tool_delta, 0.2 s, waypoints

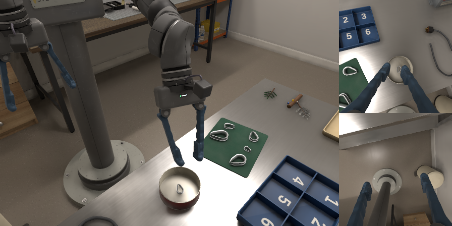R -308 310 461, 0 100 0, -75 0 -66, 124. L 38 399 339, 14 89 -43, -95 0 -31, 28. Camera 516, -1 63 78, 100 1 0

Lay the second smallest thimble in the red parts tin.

R500500500500500500500 L496478472500499500500
